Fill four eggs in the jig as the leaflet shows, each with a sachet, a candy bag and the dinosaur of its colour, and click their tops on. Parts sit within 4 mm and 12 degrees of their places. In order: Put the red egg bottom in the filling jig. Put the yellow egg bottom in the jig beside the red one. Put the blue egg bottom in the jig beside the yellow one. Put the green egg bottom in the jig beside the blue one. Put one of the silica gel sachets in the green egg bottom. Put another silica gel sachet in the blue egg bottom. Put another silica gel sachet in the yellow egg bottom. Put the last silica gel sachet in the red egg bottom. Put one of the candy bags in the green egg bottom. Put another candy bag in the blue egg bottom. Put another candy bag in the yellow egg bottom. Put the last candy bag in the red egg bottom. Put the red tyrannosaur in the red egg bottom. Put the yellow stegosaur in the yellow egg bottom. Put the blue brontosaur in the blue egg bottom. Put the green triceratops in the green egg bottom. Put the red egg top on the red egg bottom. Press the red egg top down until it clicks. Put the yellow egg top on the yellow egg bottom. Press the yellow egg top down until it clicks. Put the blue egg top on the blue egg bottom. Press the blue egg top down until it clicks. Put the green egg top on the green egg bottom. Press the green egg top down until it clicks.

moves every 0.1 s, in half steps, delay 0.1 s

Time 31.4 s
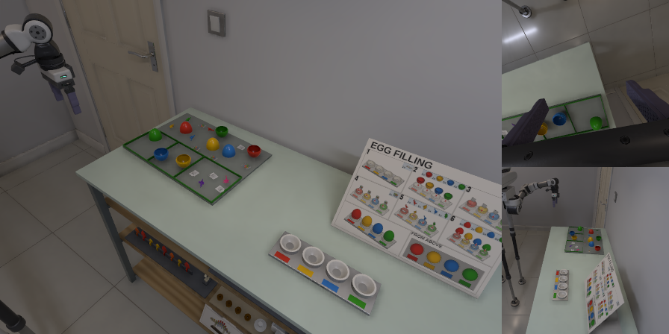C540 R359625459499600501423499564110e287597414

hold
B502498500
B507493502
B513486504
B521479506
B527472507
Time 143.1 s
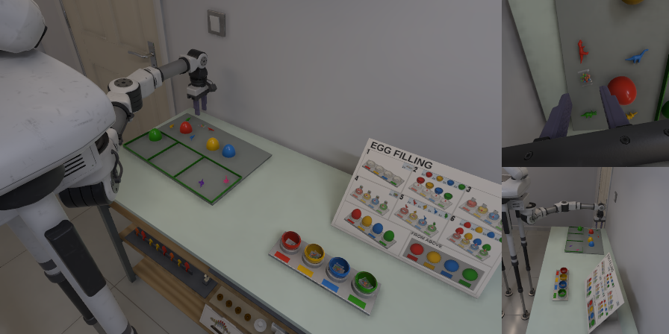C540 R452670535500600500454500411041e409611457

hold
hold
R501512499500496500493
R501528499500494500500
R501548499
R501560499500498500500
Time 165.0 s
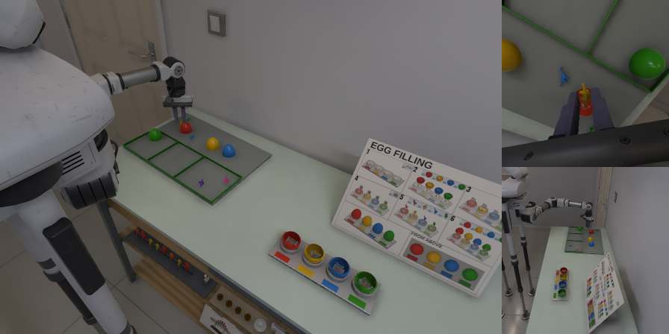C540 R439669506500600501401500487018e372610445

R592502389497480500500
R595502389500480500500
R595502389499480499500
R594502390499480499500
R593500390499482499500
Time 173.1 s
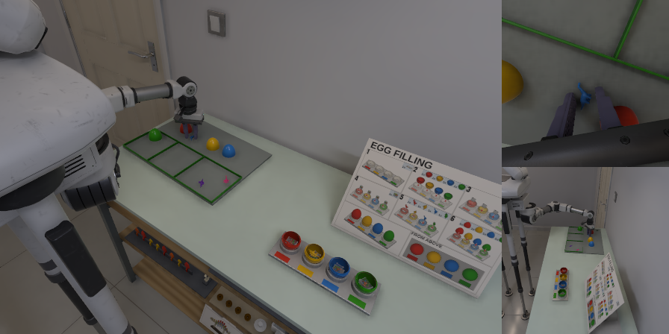C540 R444687510501600500400501509029e379619449

hold
hold
hold
hold
hold
R500500500500500500495
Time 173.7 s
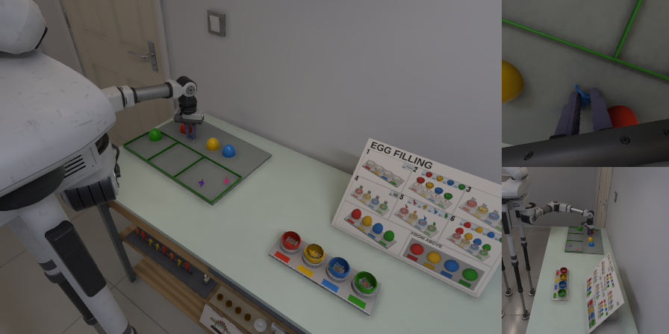C540 R444687510501600500400501509016e379619449

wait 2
R500482500
R501458499
R510426490500498500500
R522412474500494500500
R548430441499488501500
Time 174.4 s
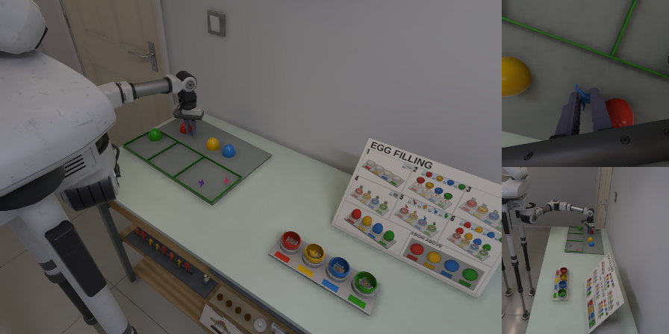C540 R445677509500600500400500508016e378612448

R573464412499482501500e503486500
R589490392500480500500e511498505
R592498389500478500500
R591500387499478499500
R592500389499478499500
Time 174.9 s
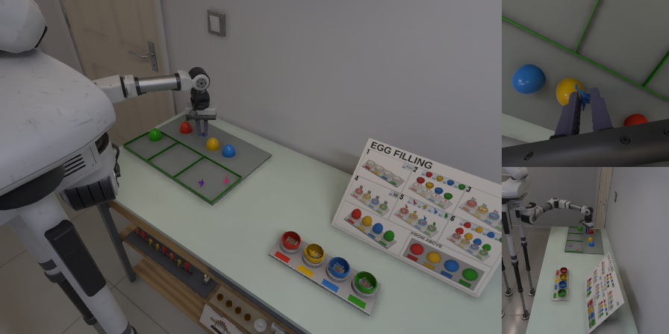C540 R464669485500600501400500492016e382609450

R592502389499478499500
R592502389499478501500
R591502387499476501500
R591500387500476500500
R591500387499478499500
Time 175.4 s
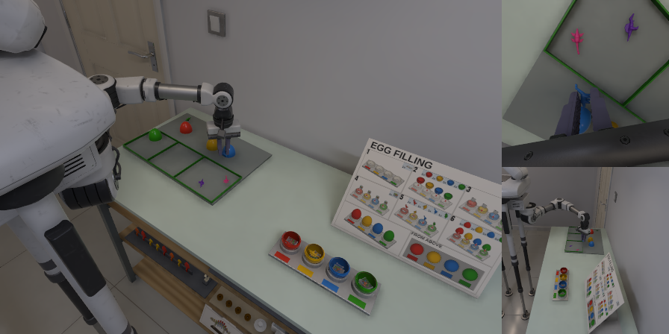C540 R487670457499600500404499472016e399607455

R591500387499478499500
R592500389500478500500
R591500387500478500500e616500500
R591500387499478499500e617502493
R591500387500476497500e620504484
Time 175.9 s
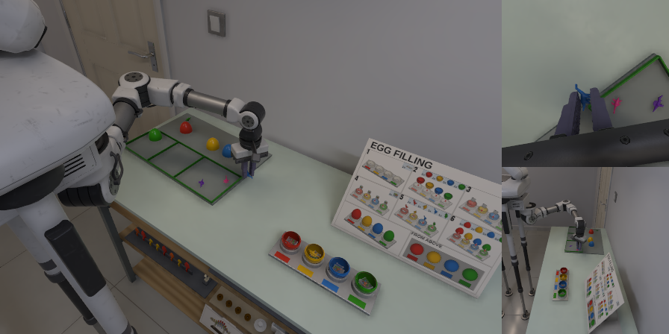C540 R509670429499600500411499455016e427606456

R591498387501476499500e624498474
R591500387500478500500
R591500387499478499500
R591500387499478499500
R589498389500478497500
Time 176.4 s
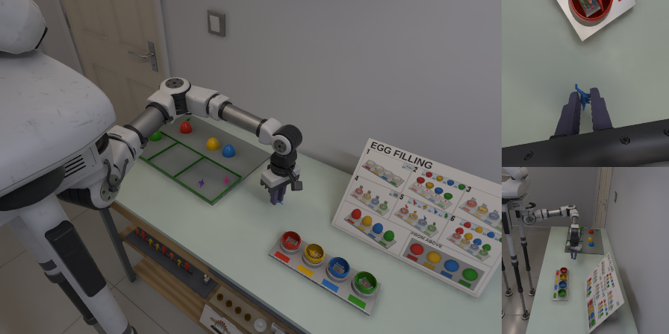C540 R532670401500600500422500438016e459606446

R588498388501478499500
R588500388501478499500
R589500389499478499500
R586500392499478499500
R581502400499480499500
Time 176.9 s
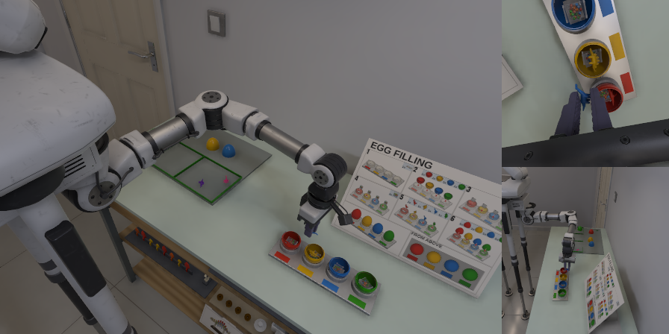C540 R554670373499600500435500424016e485606425

R564512418501484499500
R547524442501488499500
R526534470
R512536490499498499510
R503524500499500499509
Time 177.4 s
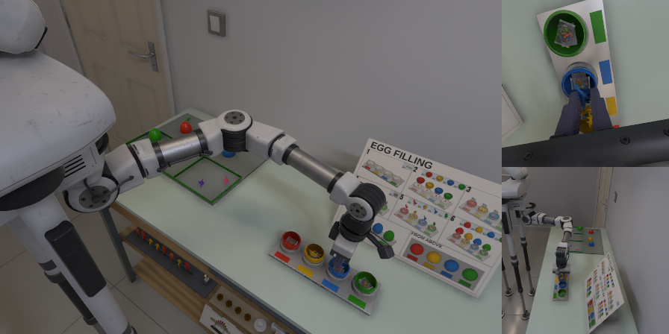C540 R567675357500600501444500417016e495610411

hold
hold
hold
hold
hold
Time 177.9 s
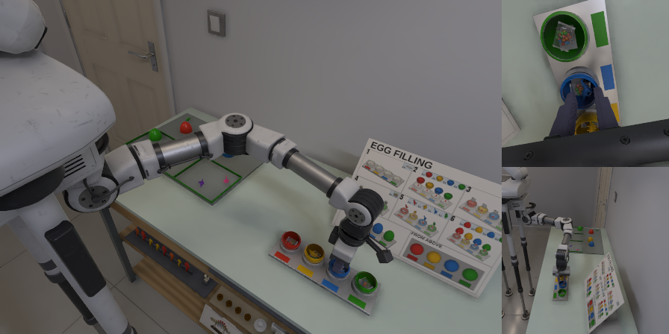C540 R567677357500600500444500417025e495610411

hold
R500482500
R496466507500498500512
R477462533500492500500
R455472565500484500500
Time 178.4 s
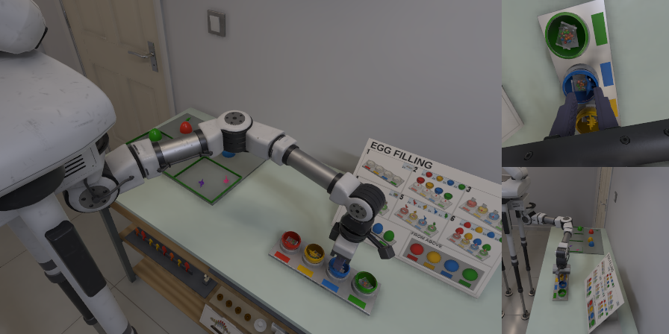C540 R565672359500600500446500416025e494608413

R437484595500478500500
R426494609500474500500
R421500615500472503500
R421500615500472503500e403496587
R422500616500472500500e400500579
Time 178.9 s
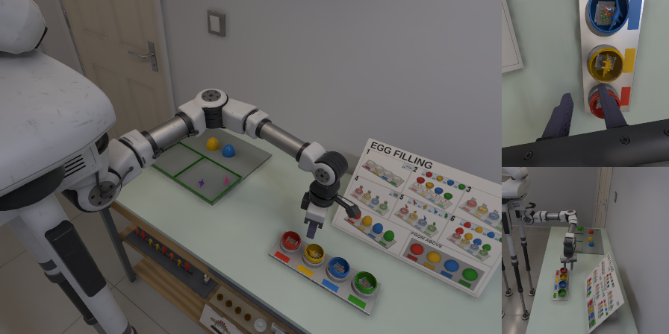C540 R547669385500600500465500406037e473604436

R421502615500472500500
R421500615500472500500
R421500615500472503500
R421500618500472503500
R419502617501472501500
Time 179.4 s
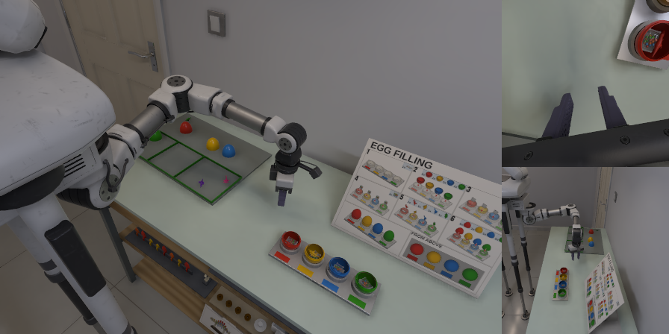C540 R527670414500600500489500401037e446603451

R418500615500472500500
R419500614500472500500
R421500615500472500500
R421500615501474501500
R421500615501474501500
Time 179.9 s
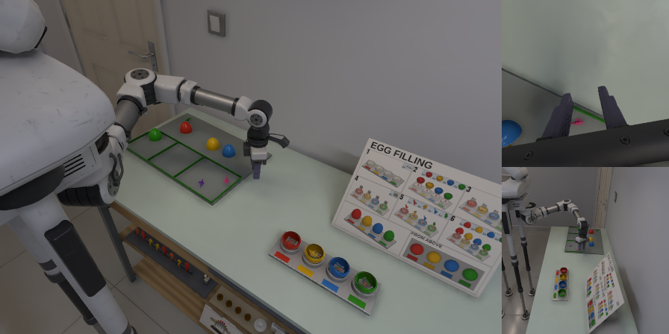C540 R507670443501600500514500401037e418602456

R419500614500472500500
R419500614500472500500
R421500615500472500500e435510493
R421500615501472501500
R419500614500472500500
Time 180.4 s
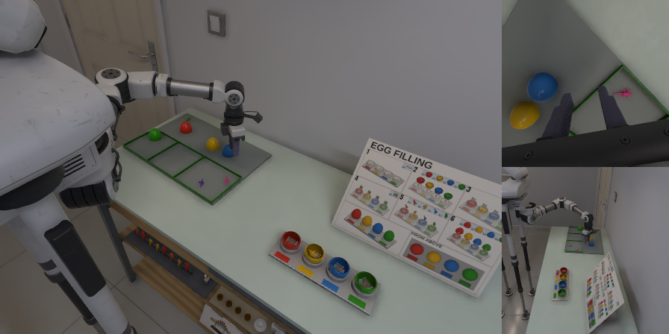C540 R487670472500600500537500407037e399604454

R419500614500472500500
R419500614500472500500
R419500614501472501500
R419500614501474501500
R419500614501474501500
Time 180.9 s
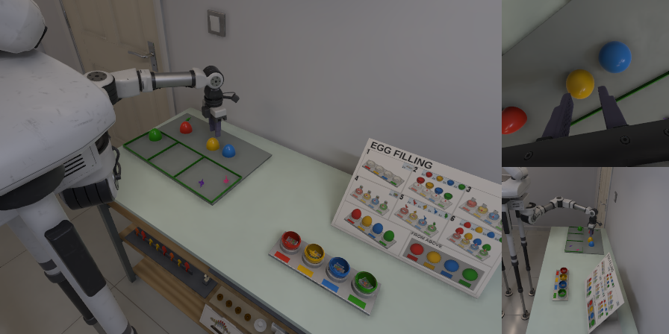C540 R467670501500600500558500419037e391605453

R421500612500472500500
R421500612500472500500
R423500609501472501500
R432500601503476500500
R441500588503480500500
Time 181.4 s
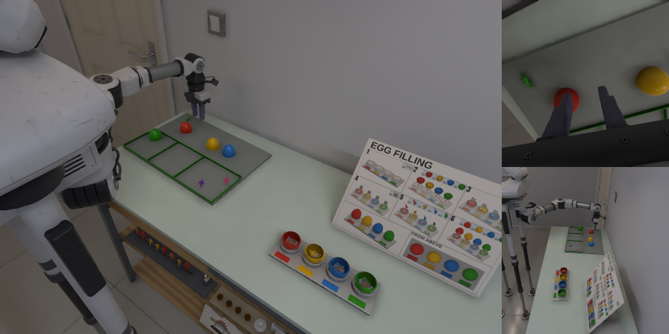C540 R448670529500600499576499435037e397608455

R455500568501484501500
R470500546501488501500
R486500523
hold
R501498501
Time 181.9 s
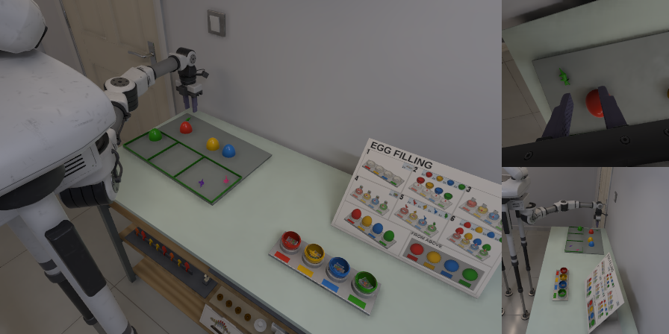C540 R440670539500600500581500442037e406610456

hold
R501500501
hold
hold
B501503500
B503510500
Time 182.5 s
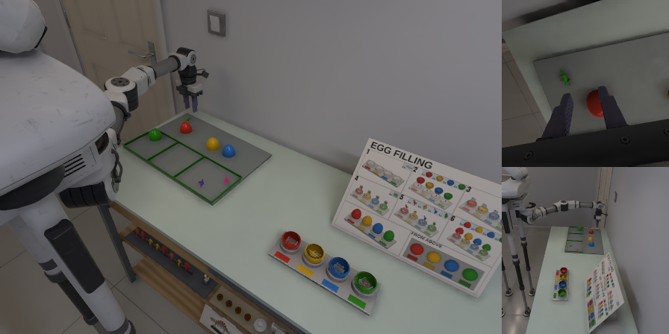C540 R441670540500600500581500442037e406610456

B505519500
B507524500
B506523500
B504514500
hold
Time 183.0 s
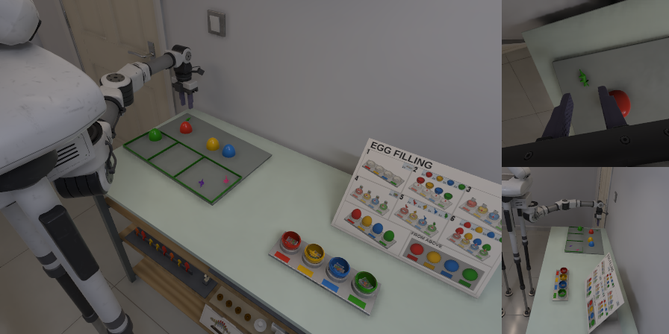C540 R434670548500600500581500442037e399610464

hold
hold
hold
hold
hold
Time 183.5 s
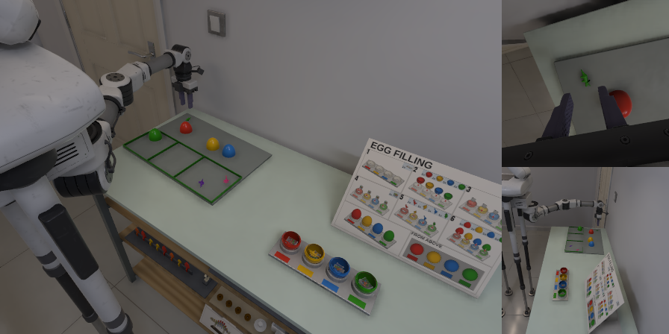C540 R434670547500600500581500442037e399610464

R500512500500500500491
R500528500
R500550500
R500560500
R500560500
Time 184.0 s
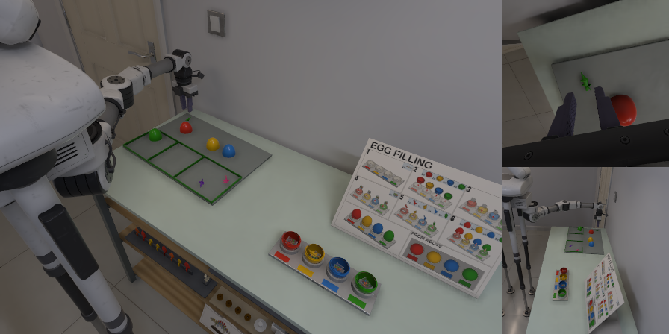C540 R434678547500600500581500442028e399614464

R499548501
R497536500
R500526500
R500516500
hold
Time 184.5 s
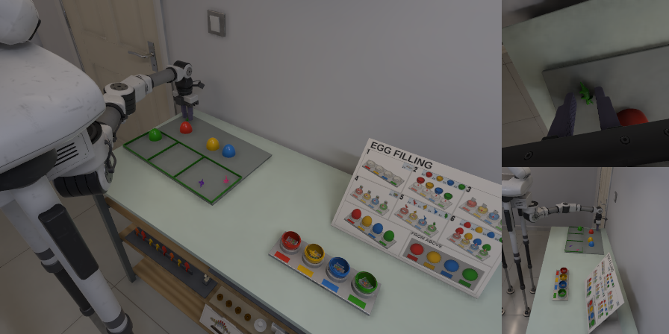C540 R434687547500600500581500442028e400619464

hold
R500498500500500500483
hold
hold
hold
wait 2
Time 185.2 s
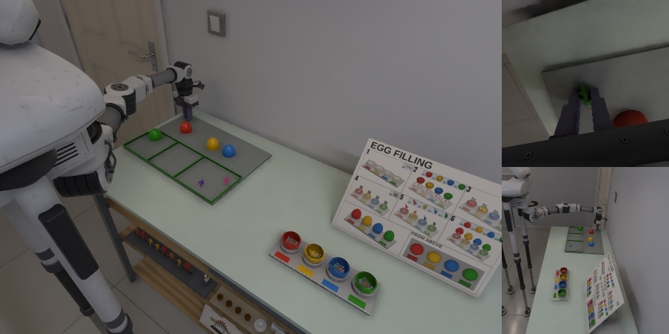C540 R434687547500600500581500442016e400619464

hold
R500500500500500500494
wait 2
R500482500
R501460499
R507428490500502500500
R518414476500506500500
R544428445500512500500
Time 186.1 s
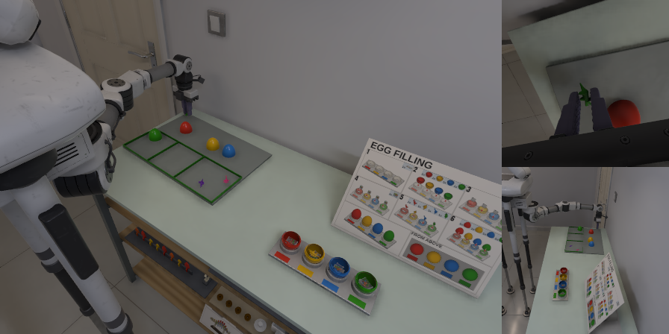C540 R436675545500600500580500440016e397612464

R569462413499520501500
R584488392499524501500
R585498388497526500500
R586502386499524499500
R588502387499524499500
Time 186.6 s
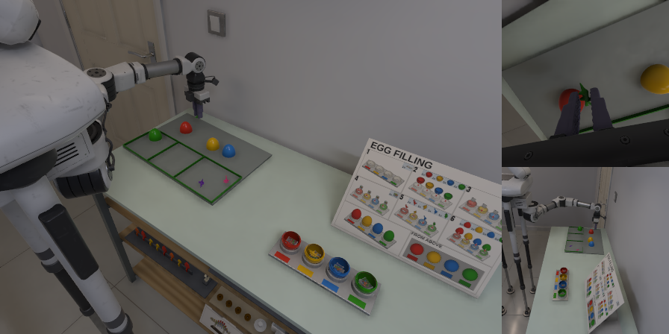C540 R455670520499600501567501426016e387605461

R588502388499526499500
R588502388497526500500
R588502388497526500500
R588500388500524500500
R586500389500524500500
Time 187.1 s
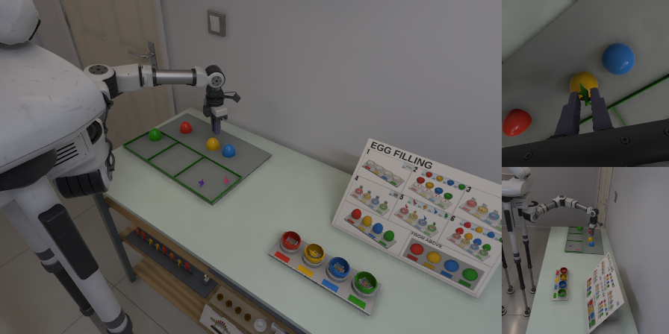C540 R476670491499600500549501413016e392603462

R588500388499526499500
R586500386499526499500
R585500388500524500500
R585500388500524500500
R586500389497526500500e586508502
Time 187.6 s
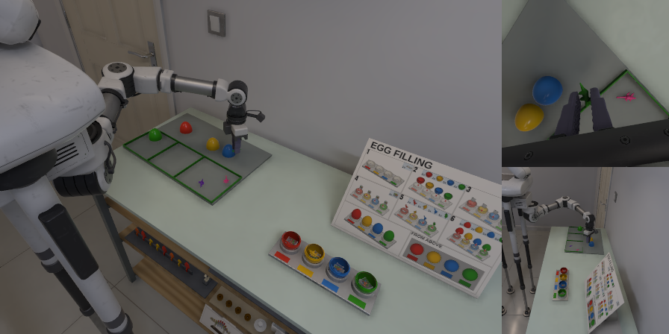C540 R497670463500600501529501404016e408601463

R586502386499526499500
R585502388500524500500
R586500386500524500500
R585500388500524500500
R585500388499526499500
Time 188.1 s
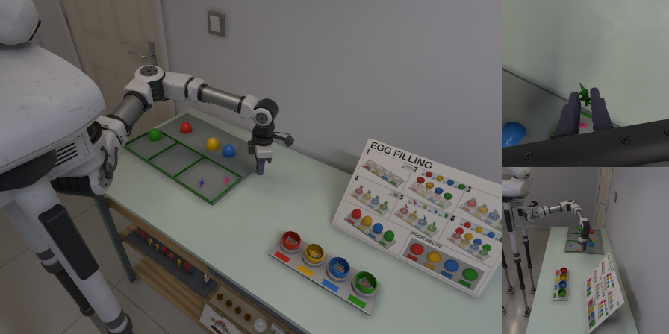C540 R519670434499600500508500400016e434602461

R585500388499526499500
R585500385499524499500
R584500386500524500500
R585500388500524500500
R585500388500526500500
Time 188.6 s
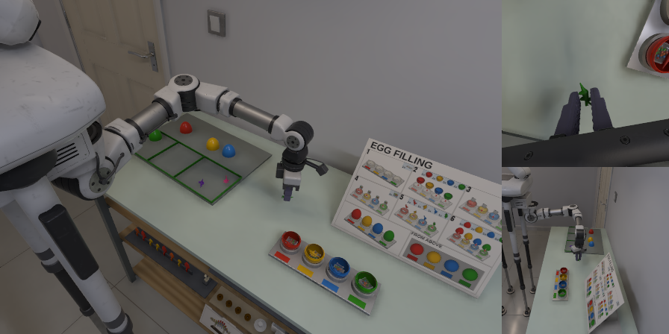C540 R540670406499600500486500401016e461604448

R584500386500526497500
R584500386500526497500
R585498388500524497500
R585500388499524499500
R584500386499524499500
